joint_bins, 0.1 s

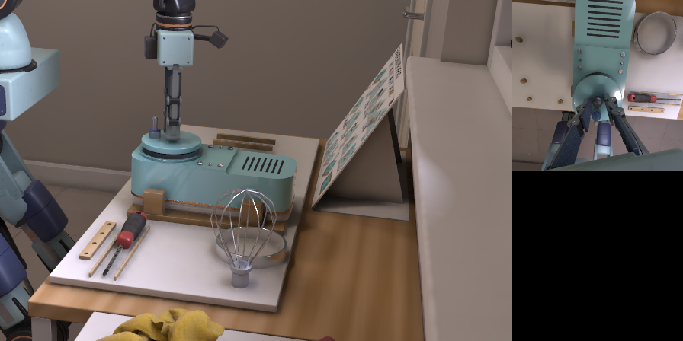R joints -12 19 -28 127 16 37 135, 395 -81 894, 0 1 -100, 30 -95 -1, 29. Torso joints 329. Base. Camera 685 -1514 1366, -8 93 -35, 99 11 6

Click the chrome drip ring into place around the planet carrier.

125 123 125 127 124 133 132 53 128 128 128 128
